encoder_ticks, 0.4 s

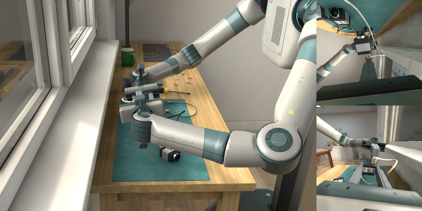R joints 42 20 -61 79 -49 47 -79, 583 126 109, -8 99 -8, 98 7 -16, 44. L joints 35 43 -44 88 139 -58 -78, 605 119 169, 5 -100 -7, 98 6 -17, 0. Torso joints 750. Base. Camera 606 1150 611, -6 -91 -42, -100 5 3
2524,2281,1358,2948,1489,2586,1145,44,2452,2536,1544,3044,3626,1385,1160,0,750,0,0,2048

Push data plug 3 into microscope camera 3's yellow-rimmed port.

2525,2283,1359,2952,1490,2585,1146,34,2439,2532,1547,3032,3622,1376,1145,0,750,0,0,2048
